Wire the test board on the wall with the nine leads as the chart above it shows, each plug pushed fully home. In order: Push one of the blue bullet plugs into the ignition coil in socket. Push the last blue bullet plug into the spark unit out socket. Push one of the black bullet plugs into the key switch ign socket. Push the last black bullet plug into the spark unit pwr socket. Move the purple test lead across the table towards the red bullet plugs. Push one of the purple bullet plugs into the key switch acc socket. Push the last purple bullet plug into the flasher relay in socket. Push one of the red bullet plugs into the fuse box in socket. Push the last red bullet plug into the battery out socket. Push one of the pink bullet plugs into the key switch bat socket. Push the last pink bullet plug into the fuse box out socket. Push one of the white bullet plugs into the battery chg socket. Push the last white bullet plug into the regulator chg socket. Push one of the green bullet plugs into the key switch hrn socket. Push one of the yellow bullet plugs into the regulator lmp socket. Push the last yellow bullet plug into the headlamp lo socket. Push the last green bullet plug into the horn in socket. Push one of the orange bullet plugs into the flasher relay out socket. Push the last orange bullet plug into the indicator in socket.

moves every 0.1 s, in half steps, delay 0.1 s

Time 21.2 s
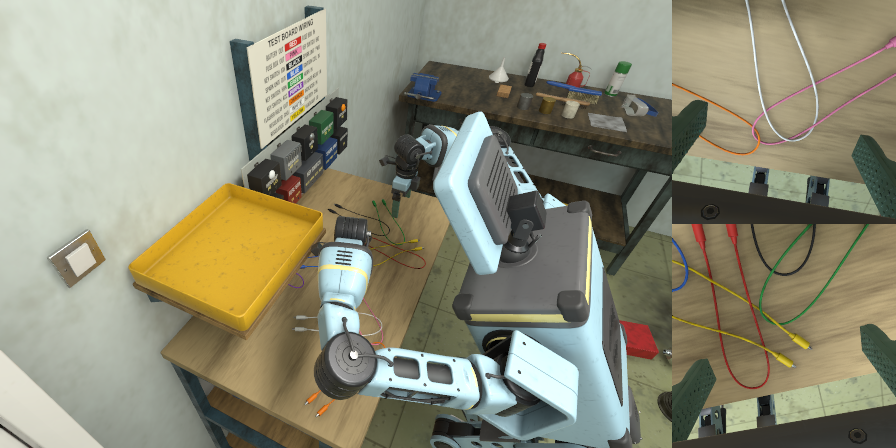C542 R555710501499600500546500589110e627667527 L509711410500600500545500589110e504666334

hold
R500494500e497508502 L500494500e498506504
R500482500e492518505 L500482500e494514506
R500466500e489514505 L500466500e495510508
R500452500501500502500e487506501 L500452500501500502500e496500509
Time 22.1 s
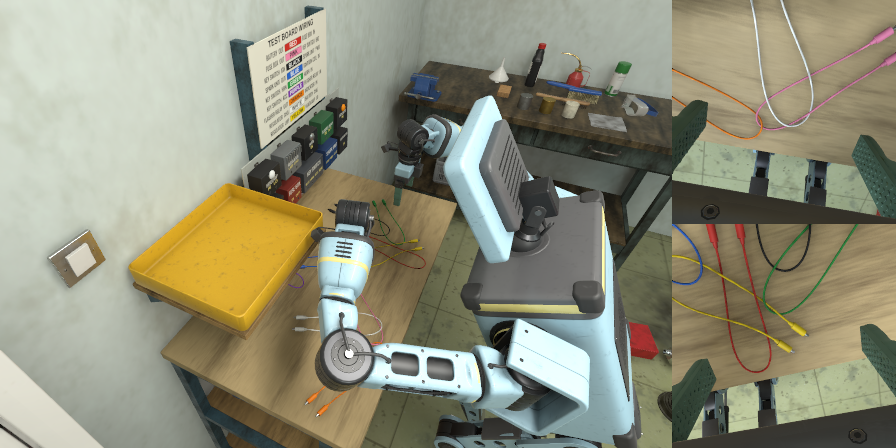C542 R555696501498600500546501589110e624667528 L509696410499600500545500589110e504664336

R500466500e495482496 L500466500e505480504
R500464500e494480494 L500464500e505474504
R500460500e494478494 L500460500e508472505
R500464500e495478492 L500464500e508474505
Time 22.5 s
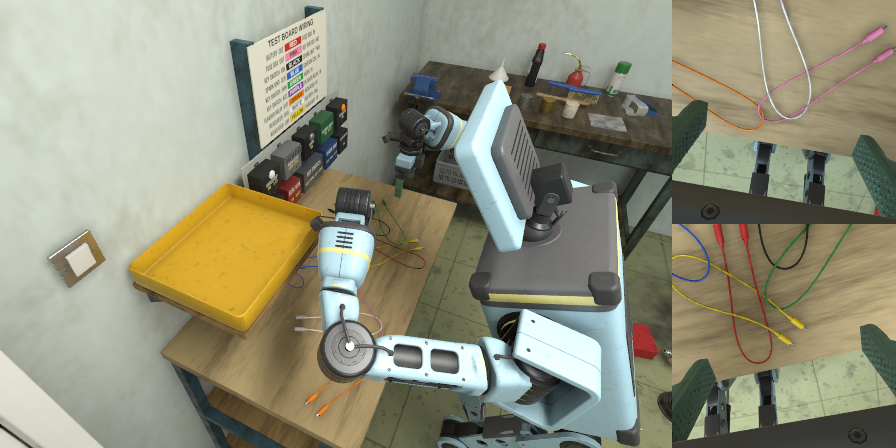C542 R555688500498600500546501589110e623664527 L509689409499600500545500589110e505660337

R498478501e497484492 L498478501e508480502
R498496501499500498500e494502494 L498496501499500498500e504498502
Re493510497 Le500510504
hold
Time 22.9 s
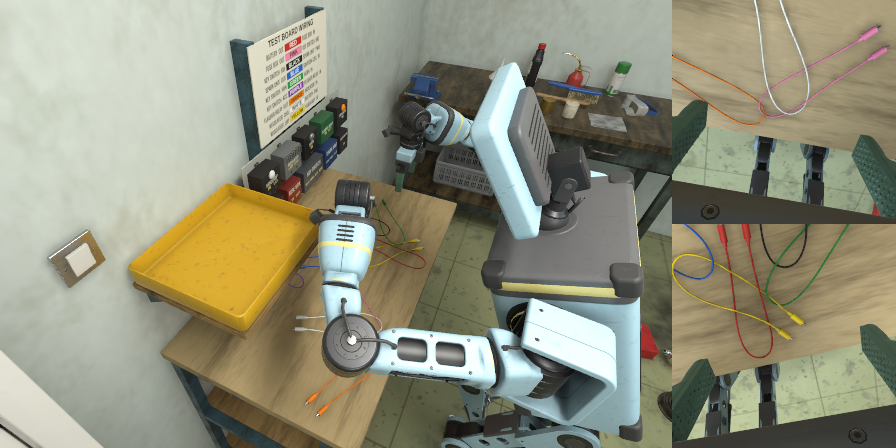C542 R555686501500600499546501589110e622662525 L509686410500600499545500589110e506658338

hold
R502498499 L502498499
L501498497500500500460
L502498480502506503460e500490474
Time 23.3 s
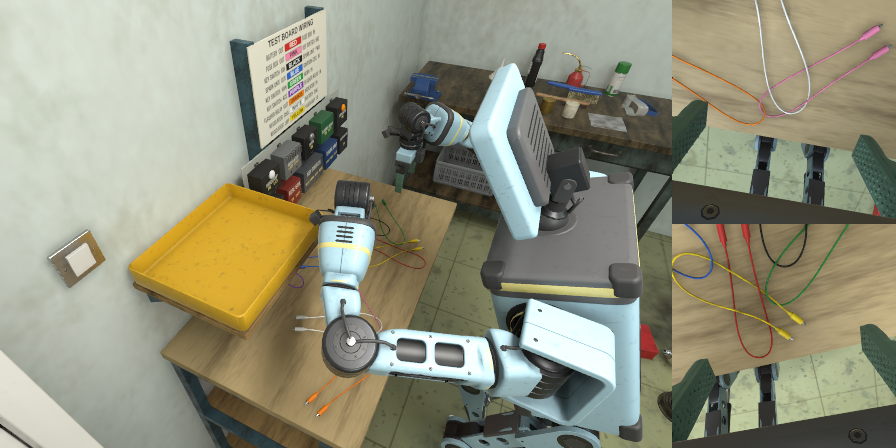C542 R555685501499600500546501589110e622662525 L509685409500600500545500589109e506658338

L504498457505514508460e501480442
L509496428509524514460e508466405
L512494407512534519460e521460368
L514492399516540521460e533476358
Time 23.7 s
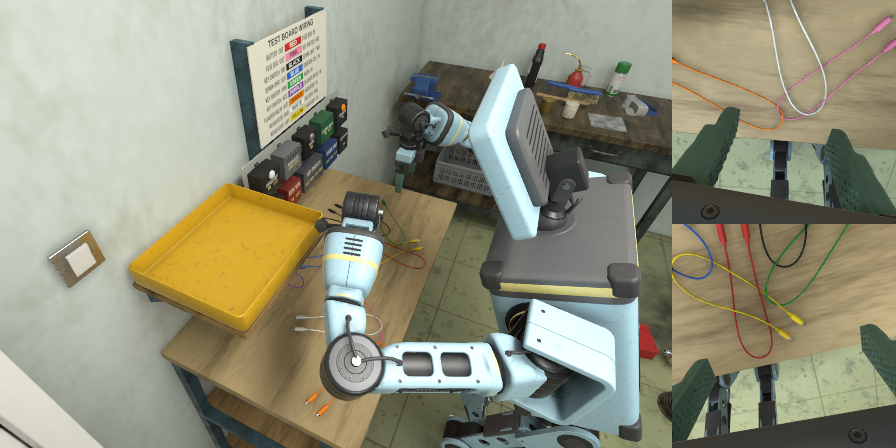C542 R555685501499600499546501589110e622662525 L510685399493600505557500582058e507654326

L515494400517540520460
L516492402518540517470
L519492403520542516500
L519492407520538513500
